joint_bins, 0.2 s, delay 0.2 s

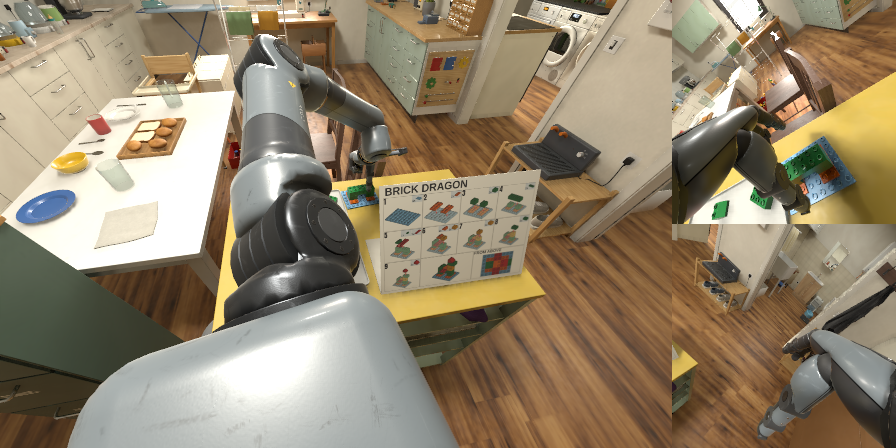R joints 86 42 -40 80 -122 99 -135, 617 -34 1320, 0 0 -100, 100 0 0, 96, tips 17 -13 122, 29 106 123, 6 107 125, -18 107 121. L joints 50 104 -90 78 -109 48 -86, 392 704 958, 1 1 -100, -3 -100 -1, 70, tips 17 12 122, 29 -105 124, 6 -44 77, -13 -41 66. Torso joints 759. Base. Head 71 49. Camera 76 74 1510, 21 62 -75, 95 -33 0

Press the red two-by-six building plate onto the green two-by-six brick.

128 128 128 128 128 128 128 255 128 128 128 128 128 128 128 128 128 128 128 128 129 129 129 131 128 139 138 169 128 120 130 128 130 129 128 128 128 128 128 128 128 128 128 128 128 128
